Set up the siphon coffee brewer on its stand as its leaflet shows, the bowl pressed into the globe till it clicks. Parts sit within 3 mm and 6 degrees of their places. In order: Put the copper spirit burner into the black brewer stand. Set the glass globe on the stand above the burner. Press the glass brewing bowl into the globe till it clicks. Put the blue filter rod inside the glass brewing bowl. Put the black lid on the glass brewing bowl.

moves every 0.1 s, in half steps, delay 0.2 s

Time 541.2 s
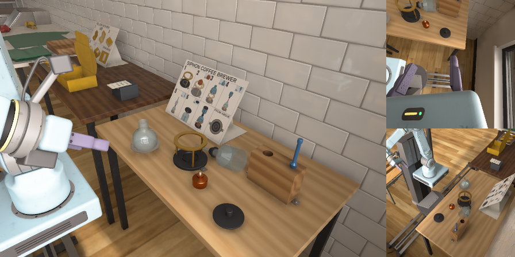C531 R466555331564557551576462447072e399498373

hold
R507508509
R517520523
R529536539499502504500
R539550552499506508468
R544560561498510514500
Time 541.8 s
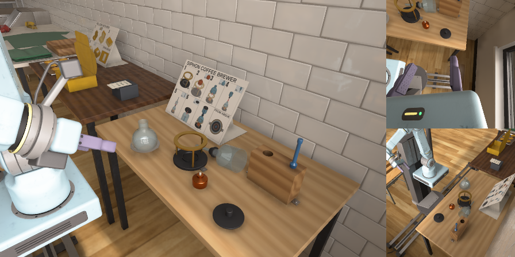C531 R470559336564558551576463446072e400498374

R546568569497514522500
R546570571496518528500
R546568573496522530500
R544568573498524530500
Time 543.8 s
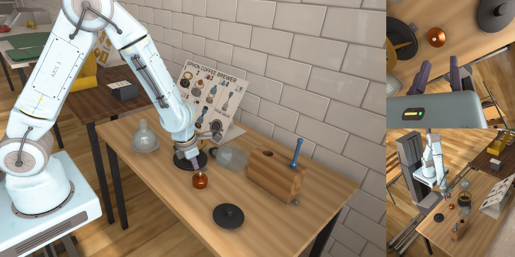C531 R506633413527596509532500405040e448515406

R506522517500504502500
hold
hold
hold
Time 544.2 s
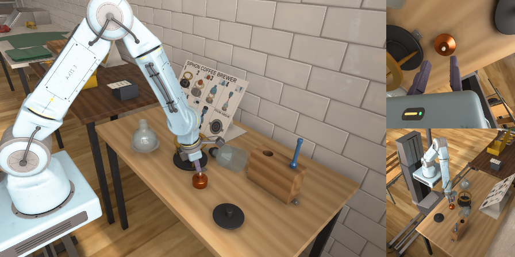C531 R507638418525597507528500404040e452520412

hold
R504512503
R505526505
R509538505
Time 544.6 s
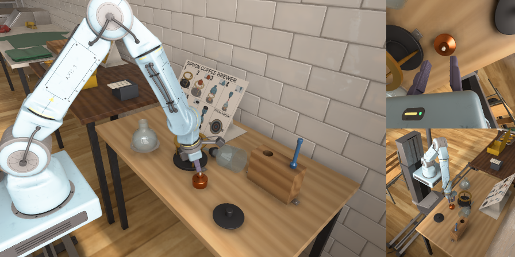C531 R507639418525597508529500404040e452520411

R510542503
R510536503
R505528505
R501514504
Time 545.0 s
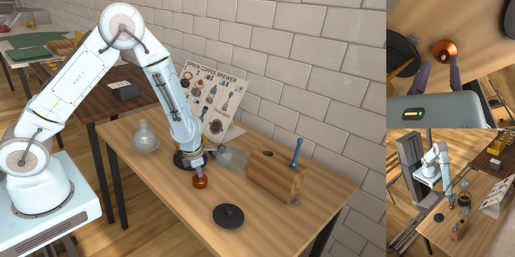C531 R510647419525597507528500404040e459526411

hold
hold
R500500500500500500460
hold
hold
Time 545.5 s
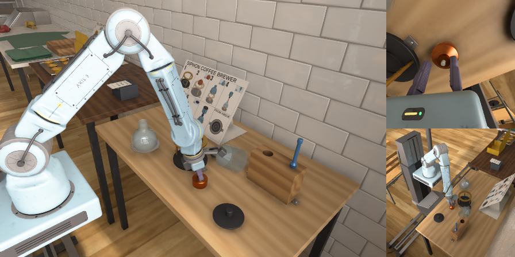C531 R510649420525597508528500404040e461527411

hold
hold
hold
hold
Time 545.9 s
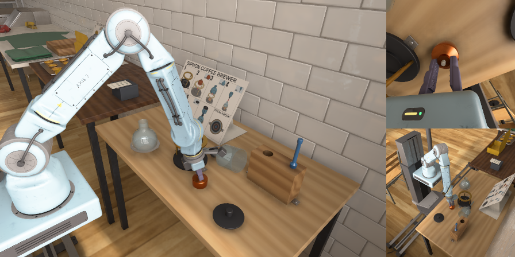C531 R510649420525597508528500404023e460527411

hold
R500480500
R502458500
R501430504
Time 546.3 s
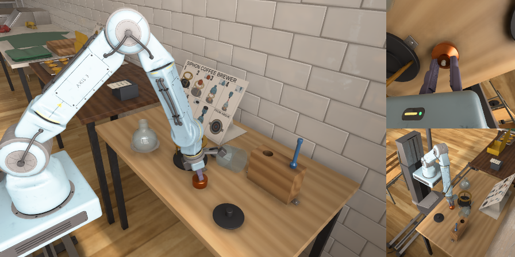C531 R510648419525597508528500404023e459526411

R501412508e437452515
R497404522504496499500e433450504
R493406537508492497500
R485418560510488499500
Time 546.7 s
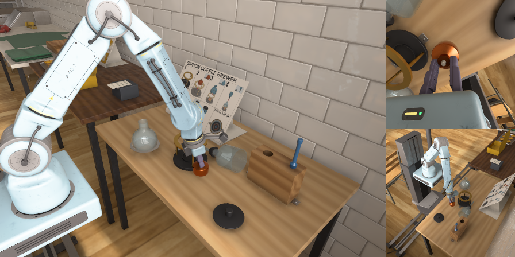C531 R510630422525596509530501405023e447517414

R481434578508486499500
R477458592504484499500
R474480597500482500500
R477506592496478501500
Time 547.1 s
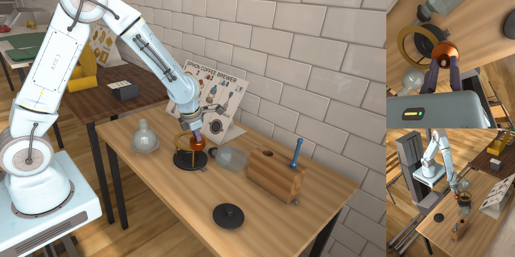C531 R505615438525595517539506408023e435511417

R483530574492478501500
R491552547490480501500
R497568524490484501500
R501576508494492501500e543536522
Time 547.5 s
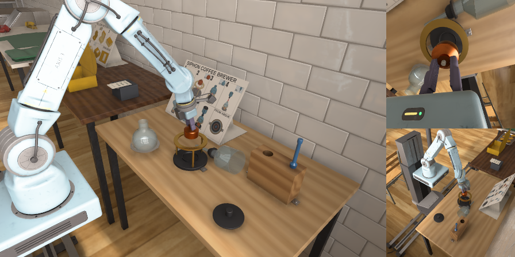C531 R501621454521597515553502415023e435515427

R500572502
R500560498500500500500
R498544500
R498524500
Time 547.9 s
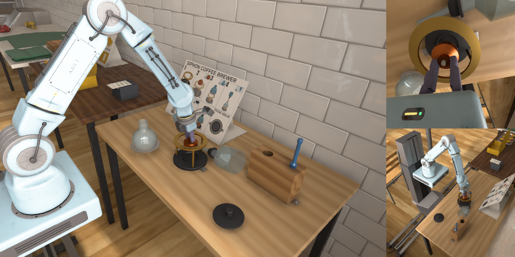C531 R501636455520597513556499417023e444523431

hold
hold
hold
hold
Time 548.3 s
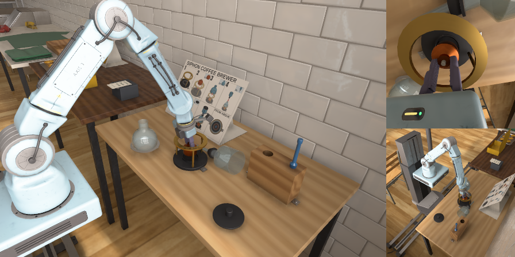C531 R501640455520597513556499417023e446524432

hold
hold
hold
hold
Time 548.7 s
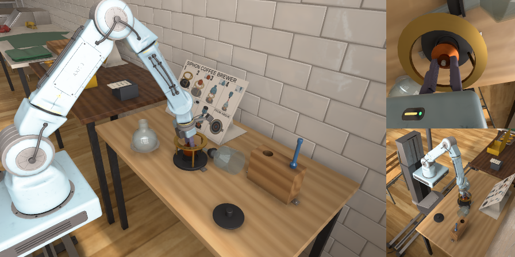C531 R501639455520597513556499417023e446524432

R502510500
R504518503
R504522503
R500520500
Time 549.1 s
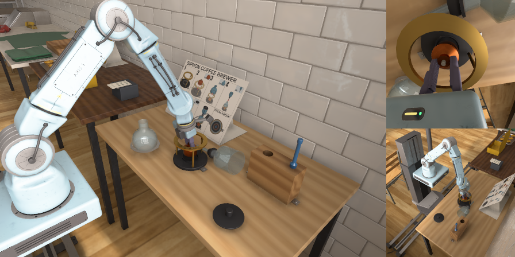C531 R502642455520597513556499417023e447526432

R500518500
R500516500
hold
hold
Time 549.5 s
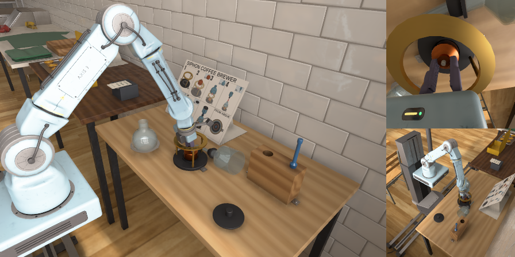C531 R502646455520597513556499417023e450528433

hold
R500500500500500500512
hold
hold
hold
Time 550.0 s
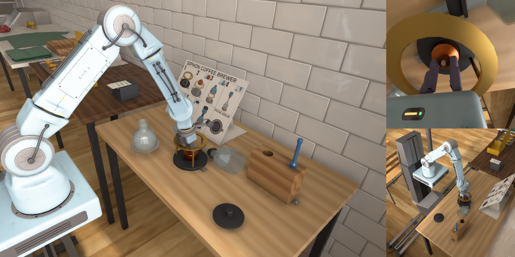C531 R502646455520597513556499417029e450528433

R500500498
R503500496
R503490496
R502470498
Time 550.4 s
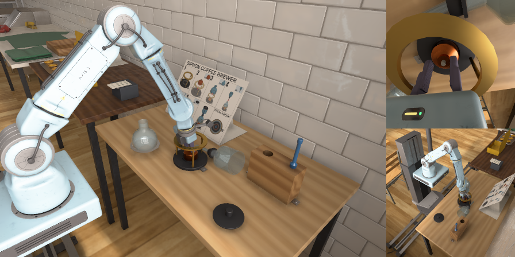C531 R502646455520597513556499417035e450528432

R498446500
R496426497500500498500
R486414496503494494527
R469410493508488489500
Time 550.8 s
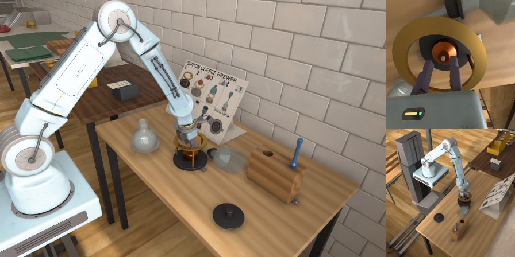C531 R502637455521597513556499417035e443522431

R448416496510482485500
R429428504510478485500
R415450516510478487500
R405470527510478489500
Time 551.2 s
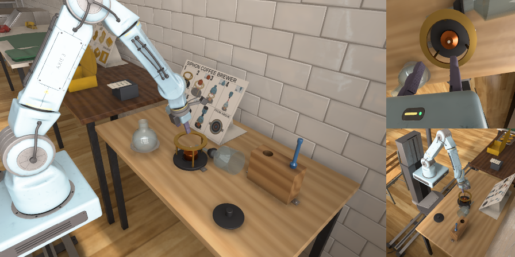C531 R493619454527594522565499424062e428509419

R402490536509480493500
R403506540507482497500
R407516539507484497500
R416522536506486499500
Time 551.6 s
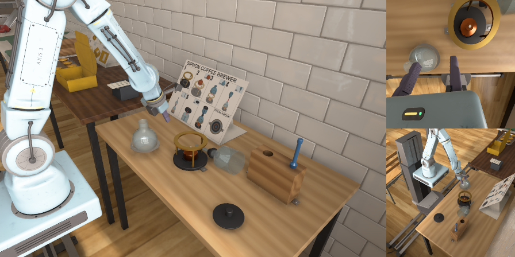C531 R473613460530590533576499435062e418503411

R435524529504488501500
R454522524502492500500e510506514
R476514515
R489506506
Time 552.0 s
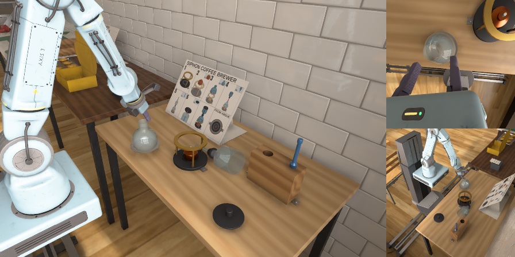C531 R456618467527588538582500443062e420504412

hold
hold
R503514507
R508528513
